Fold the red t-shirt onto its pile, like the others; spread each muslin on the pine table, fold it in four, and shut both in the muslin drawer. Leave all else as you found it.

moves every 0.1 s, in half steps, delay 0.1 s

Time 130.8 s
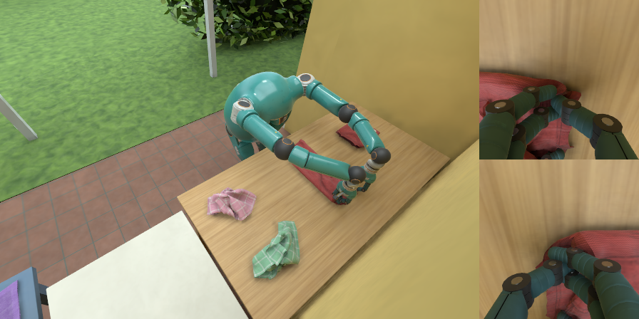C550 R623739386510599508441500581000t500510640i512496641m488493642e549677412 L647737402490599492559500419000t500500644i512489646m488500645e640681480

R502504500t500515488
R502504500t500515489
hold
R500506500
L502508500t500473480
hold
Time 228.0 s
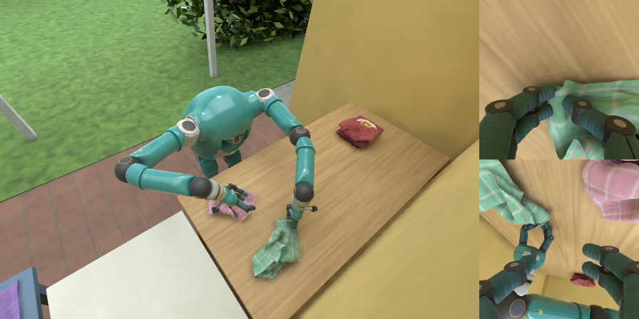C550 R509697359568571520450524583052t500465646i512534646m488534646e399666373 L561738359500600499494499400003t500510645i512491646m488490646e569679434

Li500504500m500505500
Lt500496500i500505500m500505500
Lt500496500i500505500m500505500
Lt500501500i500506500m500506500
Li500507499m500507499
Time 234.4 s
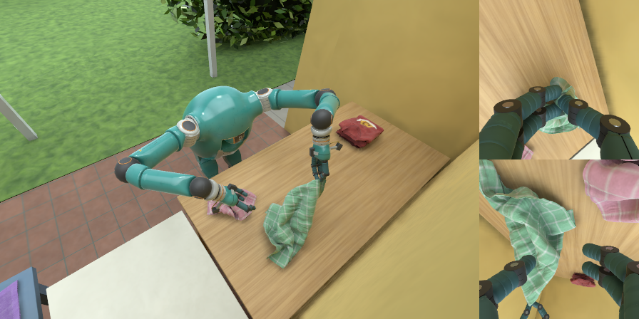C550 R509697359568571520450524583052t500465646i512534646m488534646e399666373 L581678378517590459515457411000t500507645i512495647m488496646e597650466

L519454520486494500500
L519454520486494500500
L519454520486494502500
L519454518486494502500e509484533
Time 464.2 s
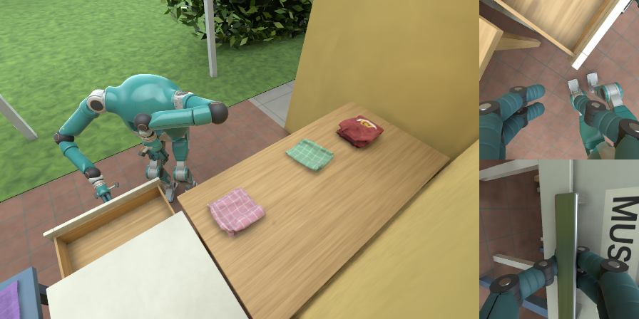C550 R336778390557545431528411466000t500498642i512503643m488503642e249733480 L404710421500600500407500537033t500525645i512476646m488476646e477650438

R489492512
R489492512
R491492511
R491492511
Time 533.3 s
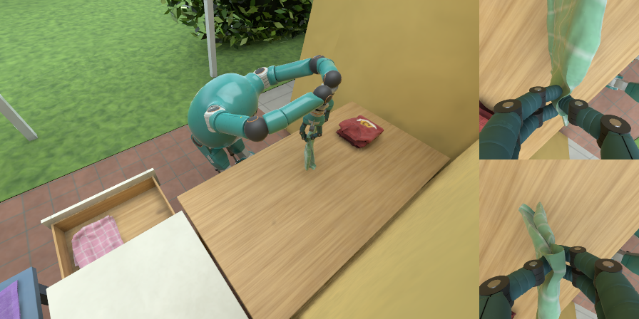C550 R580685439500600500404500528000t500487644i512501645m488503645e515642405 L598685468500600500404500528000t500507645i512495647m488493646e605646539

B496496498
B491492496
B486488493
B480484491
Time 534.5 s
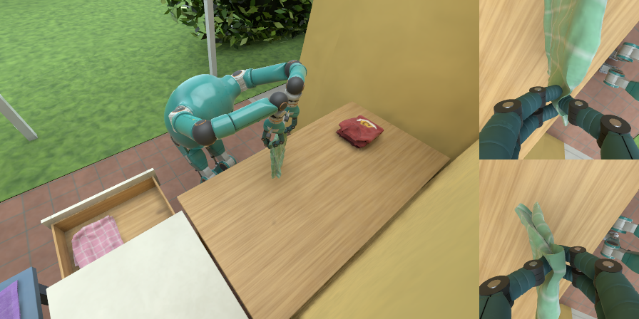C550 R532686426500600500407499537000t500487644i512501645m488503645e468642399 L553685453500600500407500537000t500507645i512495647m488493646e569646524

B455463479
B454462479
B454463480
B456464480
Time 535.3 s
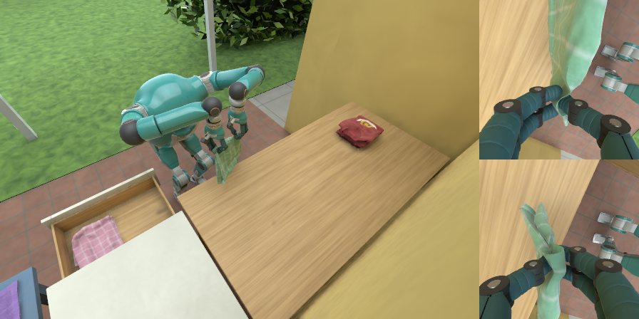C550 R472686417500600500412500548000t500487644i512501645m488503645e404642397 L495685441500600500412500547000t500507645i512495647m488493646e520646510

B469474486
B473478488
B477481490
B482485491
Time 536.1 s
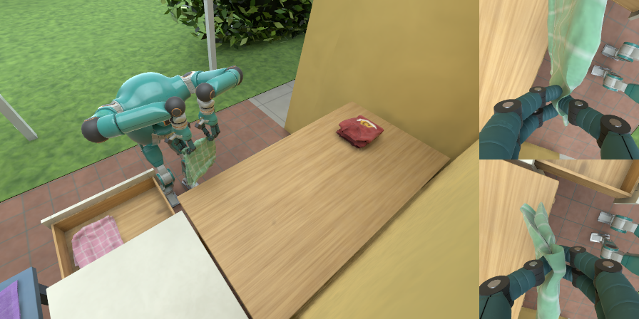C550 R442685415500600500415500553000t500487644i512501645m488503645e371642400 L467685438500600500415500552000t500507645i512495647m488493646e493646505

B500495499
B499490498
B499485498
B499481497
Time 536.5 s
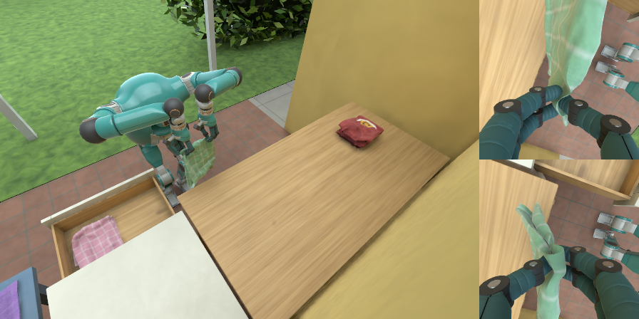C550 R440685413499600500415499553000t500487644i512501645m488503645e369642398 L465685436500600500415500553000t500507645i512495647m488493646e491646503

B499478496
B498476495
B498473495
B498470494
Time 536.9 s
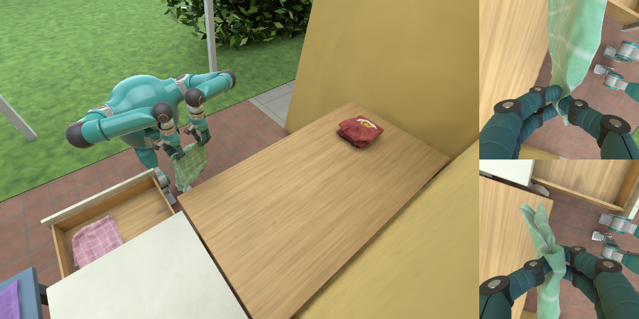C550 R432686407500600500416499554000t500487644i512501645m488503645e360642393 L458685429500600500416500554000t500507645i512495647m488493646e484646496

B498467493
B498465493
B498463493
B498462493
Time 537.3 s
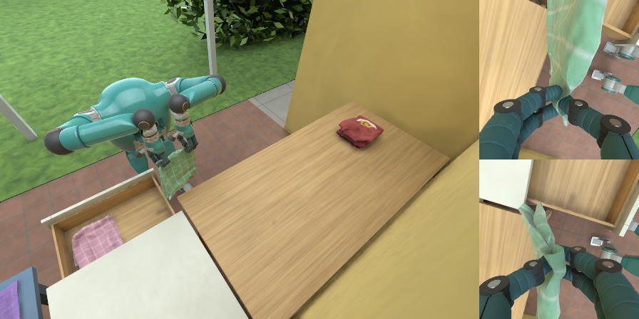C550 R417685396500600500417499556000t500487644i512501645m488503645e346642384 L443685418500600500417500556000t500507645i512495647m488493646e472646485

B498462493
B498462493
B497462493
B497462493
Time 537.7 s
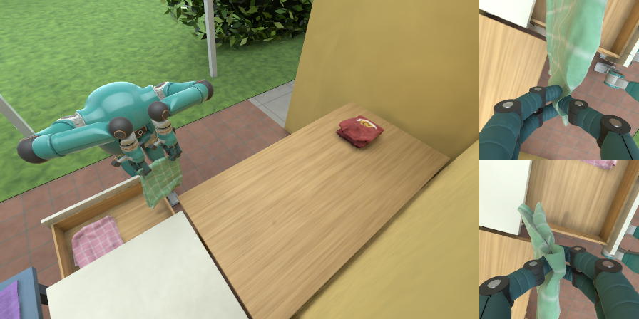C550 R401685385500600500418499558000t500487644i512501645m488503645e331642375 L428685406500600500418500557000t500507645i512495647m488493646e458646473

B498463493
B498465493
B498467493
B498470494
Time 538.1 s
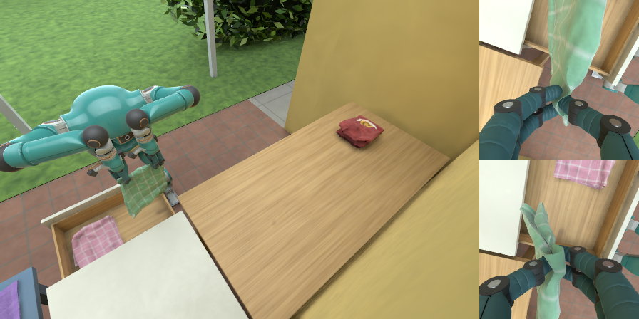C550 R386686374500600500420499559000t500487644i512501645m488503645e315642366 L413685395500600500419500559000t500507645i512495647m488493646e445646461

B499473495
B499475495
B499478496
B499482497
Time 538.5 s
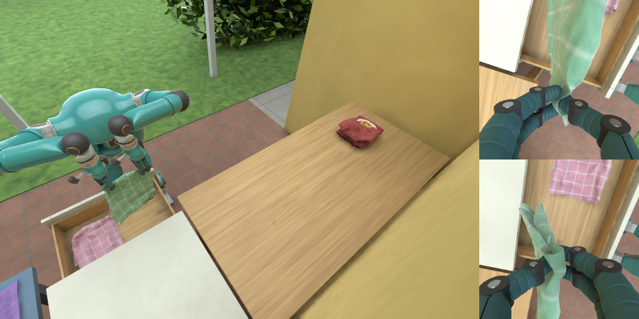C550 R374685367500600500421500561000t500487644i512501645m488503645e303642359 L401685387500600500420500560000t500507645i512495647m488493646e434646452

B499486497
B499490498
B500494499
hold
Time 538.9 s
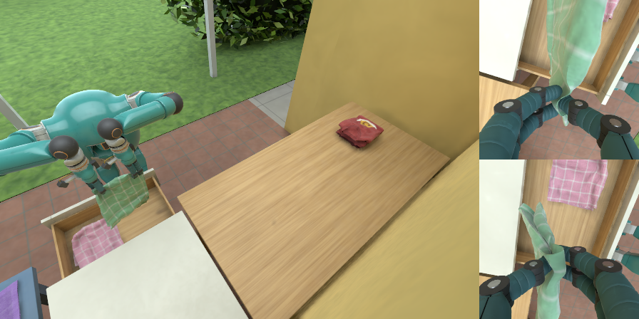C550 R369685363500600500421500561000t500487644i512501645m488503645e296642356 L396685383500600500421500561000t500507645i512495647m488493646e428646447

hold
hold
hold
hold
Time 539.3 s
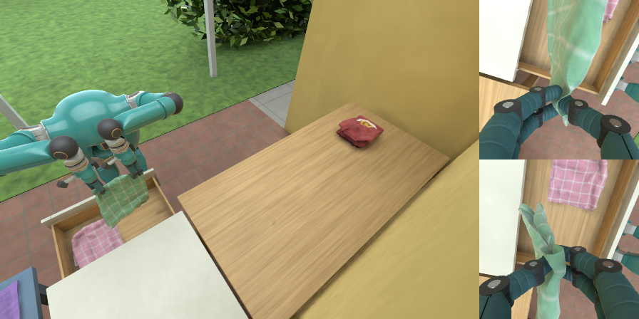C550 R369685363500600500421499561000t500487644i512501645m488503645e296642355 L396685383500600500421500561000t500507645i512495647m488493646e428646447

hold
hold
hold
hold
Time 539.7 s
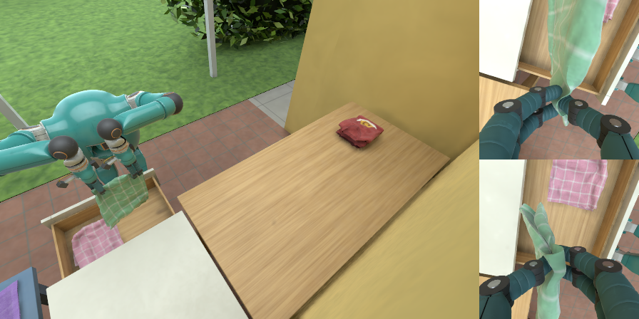C550 R369685363500600500421500561000t500487644i512501645m488503645e296642355 L396685383500600500421500561000t500507645i512495647m488493646e428646447

hold
hold
R499518510500506500500 L504518501500506500500
R499538520500512500500 L508536503500512500500
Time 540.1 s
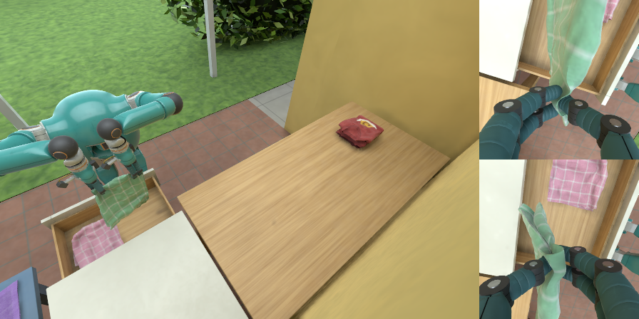C550 R369685363500600500421500561000t500487644i512501645m488503645e296642355 L396685383500600500421500561000t500507645i512495647m488493646e428646447

R499546520500516500500 L510546503500516500500
R500544516500516500500 L510544501500516500500
R502542512500516500500 L510542499500514500500
R503542508500514500500 L510542497500514500500
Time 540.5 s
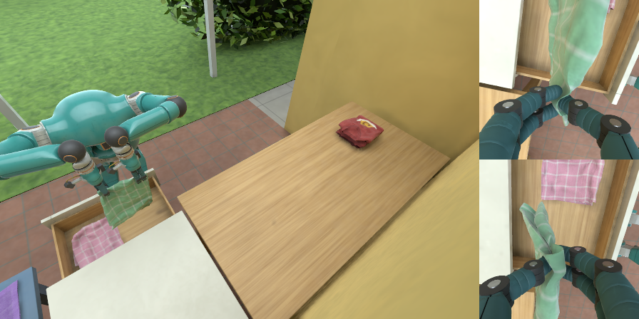C550 R368694367500600500428500569000t500487644i512501645m488503645e295645354 L398693383500600500427500569000t500507645i512495647m488493646e431651448

R505542503500510500500 L509542493500512500500
R506542497500508500500 L509542491500508500500
R507542491 L508542487500506500500
R510540486502504500500 L512540482
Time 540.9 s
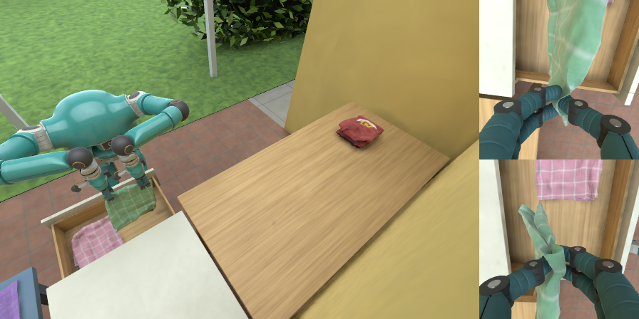C550 R369704368500600500434500575000t500487644i512501645m488503645e296648352 L400704382500600500434500575000t500507645i512495647m488493646e433656447

R512540484500504500500 L513540480500504500500
R514538482500506500500 L515540478500504500500
R514538482500506500500 L515540476500504500500e496518488
R513538480e510514499 L515538476498504500500e496514486
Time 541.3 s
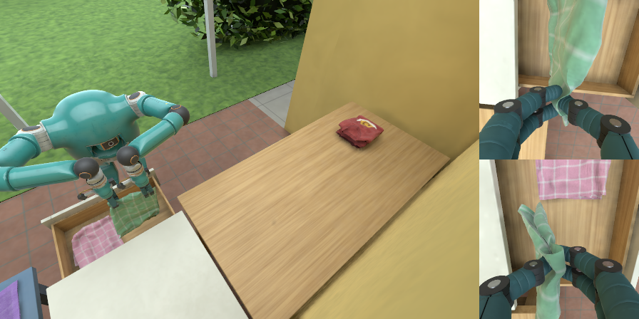C550 R372713364499600501437499578000t500487644i512501645m488503645e298652351 L403713378500600500436500577000t500507645i512495647m488493646e433661445

R515538478500502498500 L517536475
R516536473 L518536473500502500500
R520536471 L520536469
R522536469 L522536469
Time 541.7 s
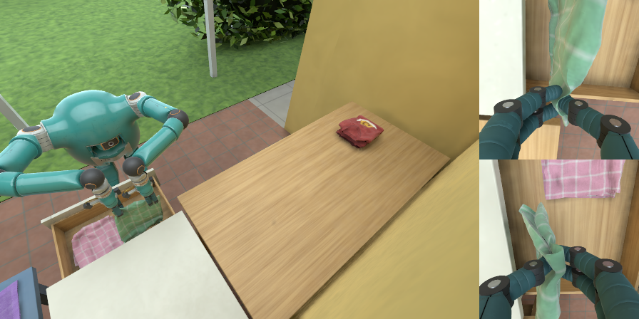C550 R375720360500600501438499578000t500487644i512501645m488503645e301656350 L406720373500600500438500578000t500507645i512495647m488493646e432665442

R520534471 L520534471
R517532475 L517532475
R510528486498500500500 L508530487
R502528498498498500500 L500528500498498498500
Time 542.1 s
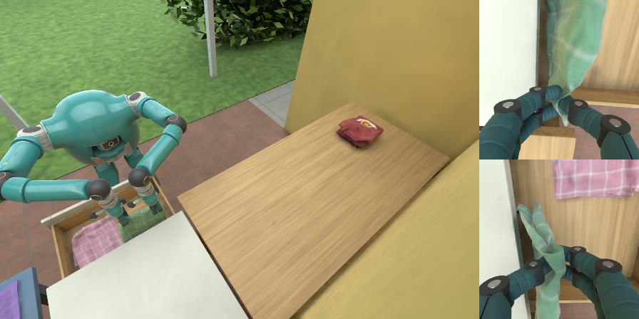C550 R380729353500600501438499578000t500487644i512501645m488503645e305661350 L411728366500600500438500578000t500507645i512495647m488493646e430669438

R492526513 L490524516498496498500
R483522525498496498500 L482522529498494500500
R476520532498494498500 L475522538498494500500
R474522534 L471522540
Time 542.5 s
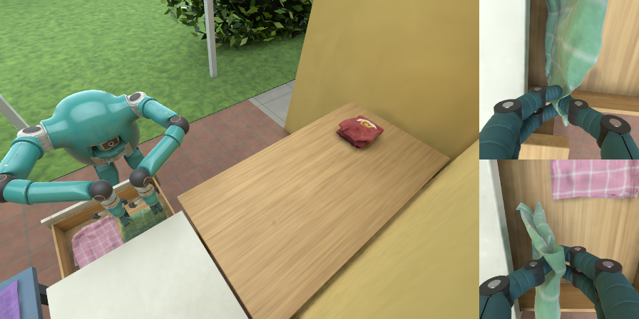C550 R377734357500600499436501577000t500487644i512501645m488503645e304663350 L408733370500600499435501576000t500507645i512495647m488493646e432672440

R476524532500496500500 L473522540500496500500
R478526529500494500500 L477524536500494500500
R482526527500494500500 L478526533500494500500
R481526525498494500500 L478528531500494500500
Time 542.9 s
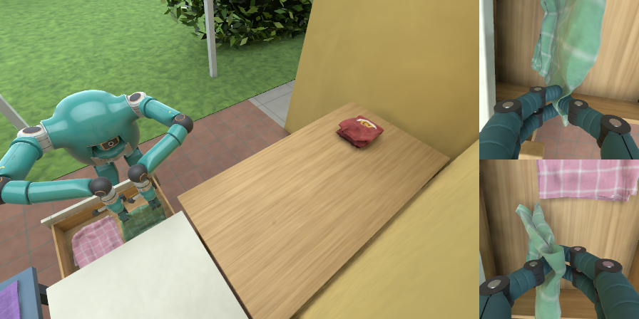C550 R372739363501600499433501574000t500487644i512501645m488503645e300665348 L403738378501600498433502574000t500507645i512495647m488493646e436673445

R483526523498494500500e496500499 L480528531498494500500e507504509
R483528523500494500500 L480528531498494500500
R483528523500494500500 L480528529500494500500
R483532523500494500500 L480530529500494500500
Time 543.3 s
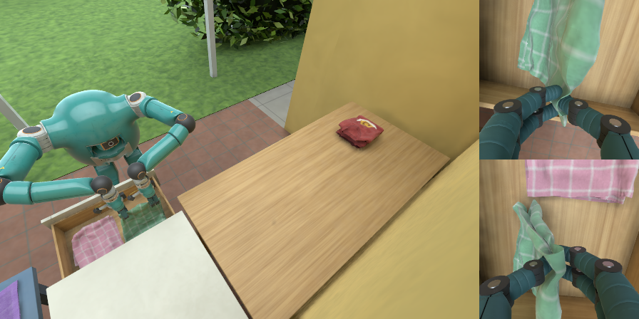C550 R368745368501600498430502571000t500487644i512501645m488503645e299665348 L398745385501600497429503571000t500507645i512495647m488493646e438674447

R485530522500494498500 L480528527500494500500
R483530525 L482530529500494500500
R483532523498496500500 L482532529500496500500
R485532520498494500500 L484532527498496498500
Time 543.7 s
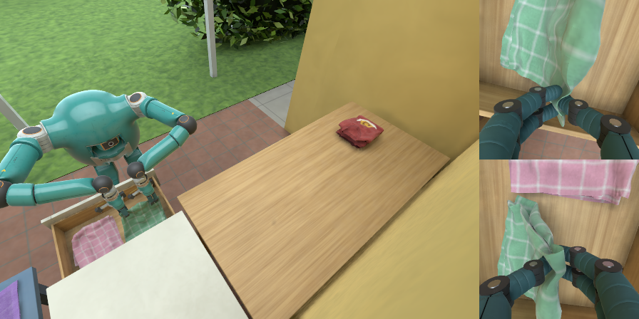C550 R364752374502600498427503568000t500487644i512501645m488503645e298668347 L393751391502600497426503568000t500507645i512495647m488493646e439677449

R485532520 L481532525498496498500
R485534522500496500500 L481534525500496500500
R485534522500496498500 L482534527500496500500
R485534522498494498500 L482534527498496500500
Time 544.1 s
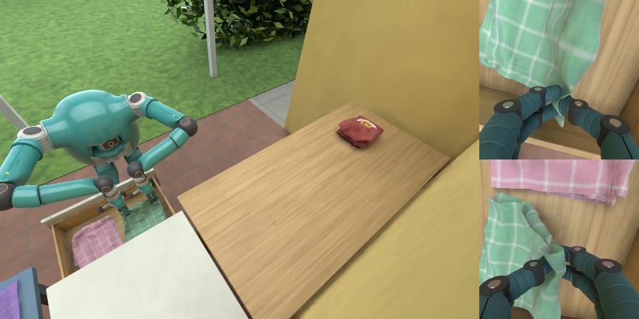C550 R361758377502600497425503566000t500487644i512501645m488503645e299672346 L390757396503600496425504566000t500507645i512495647m488493646e439681449

R485534520 L481532525498496500500
R485534522500496500500e510514503 L483534525500496500500
R485532522500496500500 L483534525500496498500
R485534520498496498500 L482534527498496498500
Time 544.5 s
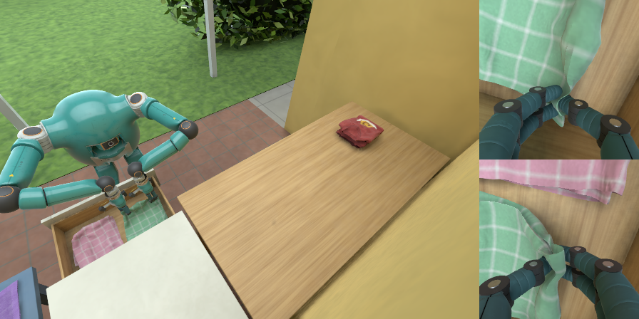C550 R358766383503600496423505563000t500487644i512501645m488503645e300676346 L386766402503600496422505563000t500507645i512495647m488493646e439686449

R483536521498496498500 L482534527498496500500
R485532520 L483532523e495518497
R492518513 L490520514500498500500
hold
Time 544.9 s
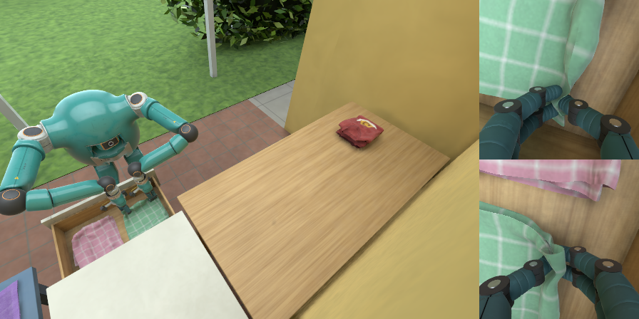C550 R354773387504600495421506561000t500487644i512501645m488503645e301680347 L382773407504600495421506561000t500507645i512495647m488493646e439690449

hold
R500500500
Rm500489495 Li500516492
Rt500508496i500496497m500496497 Lt500490494i500508495m500505497
Rt500496500i500511500m500511501 Lt500506499i500492499m500492500
Rt500488501i500522501m500520501 Lt500517501i500482500m500483501
Rt500486503i500523502m500521502 Lt500519501i500480500m500482501
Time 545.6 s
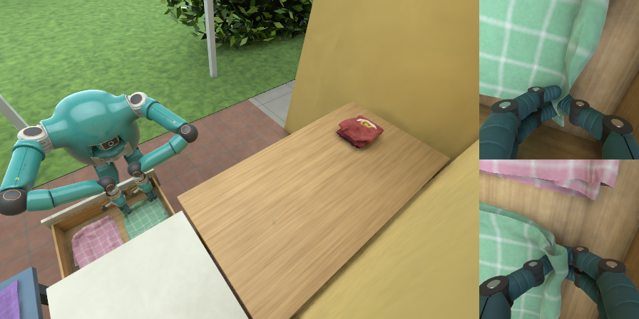C550 R354773387504600495421506561003t500486643i512506645m488508645e301681347 L382773407504600495421506561001t500509644i512492646m488490645e438691449

Rt500490502i500515501m500513501 Li500486501m500488501
Rt500496501i500506500 Lt500505500
Li500498500m500499500
hold
hold
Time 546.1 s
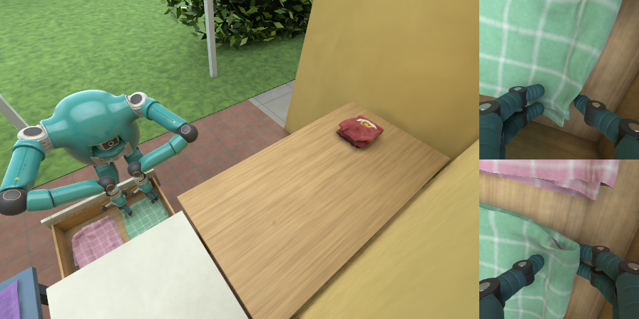C550 R354773387504600495421506561033t500474646i512525646m488524647e301681347 L382773407504600495421506561033t500526645i512475646m488476646e438691449

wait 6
R498486502498498500500 L499484504500500498500
R497470505 L497468506
R497460505 L497460505
R498462502502500500500 L498462502
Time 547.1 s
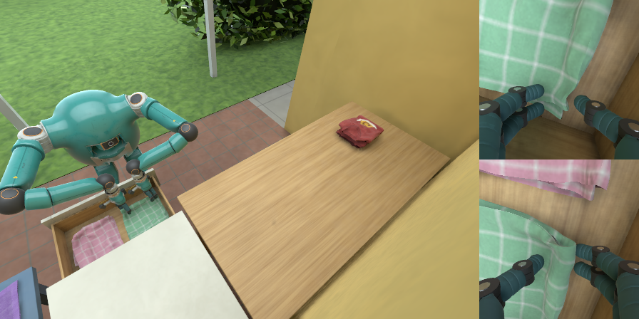C550 R354769388504600494421507561033t500474646i512525646m488525647e301679347 L381768408505600494421507561033t500526645i512475646m488476646e439689449

R502462500502500502500 L502462498
R502462498502500502500e494470501 L502462498502500502500
R503460495502500502500e490468499 L503460495
R503460494502500502500e494472503 L505460493502500502500
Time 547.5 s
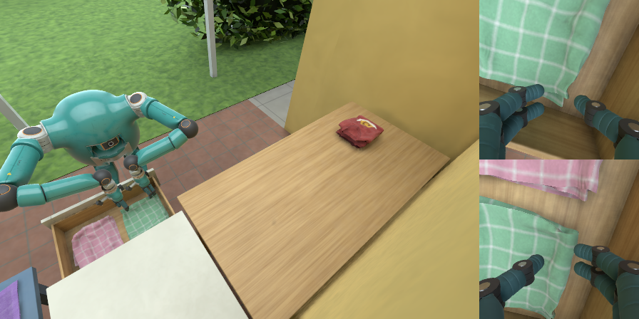C550 R354762388503600495421505561033t500474646i512525646m488525647e299673346 L381761408504600495421506561033t500526645i512475646m488476646e439684449

R505462493502500502500 L505462493502500502500
R505464493502500502500 L505464493502500502500e501474504
R507462493502500502500 L505462491502500502500e498470502
R507464491 L505464491
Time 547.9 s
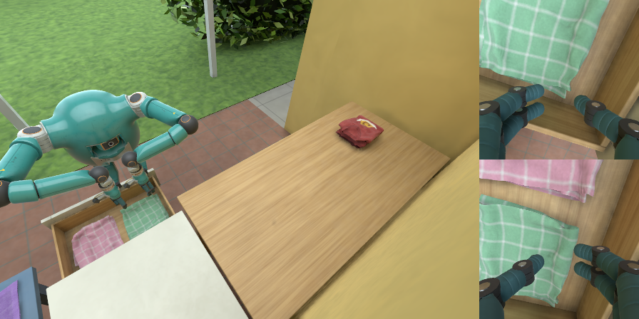C550 R355752386502600497421503561033t500474646i512525646m488525647e297667347 L382751406503600496421504561033t500526645i512475646m488476646e440678451

R507466489 L507466491502500502500
R509462489502500502500 L510464486
R508464487 L510464486502500502500
R510466484 L510466486
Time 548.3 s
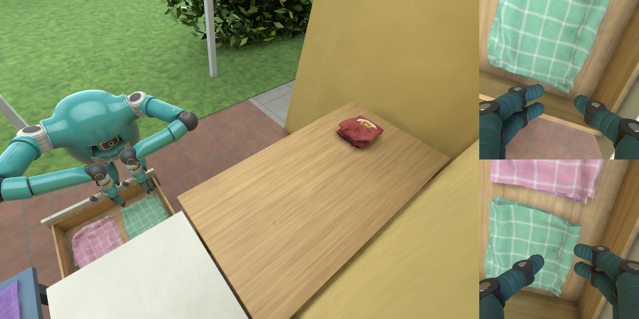C550 R357744384501600499421501561033t500474646i512525646m488525647e296663347 L384744404502600498421503561033t500526645i512475646m488476646e440674451

R512466484 L512466482502500500500
R514466482502500502500 L512466482
R514466482 L514466482502500502500
R514470482 L514470482
